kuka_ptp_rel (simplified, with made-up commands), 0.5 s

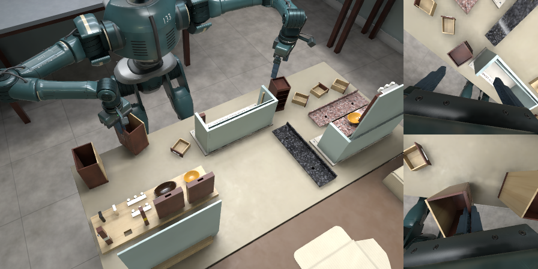R joints 102 68 -106 138 -91 84 -133, 307 -240 152, 0 0 -100, 37 -93 0, 5. L joints 107 79 -91 105 98 -103 58, 395 412 260, 0 -1 -100, 51 -86 1, 110. Torso joints 378. Base. Camera 1045 -292 1039, -52 28 -81, 47 88 0

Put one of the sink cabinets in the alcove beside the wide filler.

R: PTP_REL {A1 3.35, A2 0.02, A3 -0.55, A4 0.07, A5 2.71, A6 0.86, A7 -0.27}
R: GRIP(0.5)
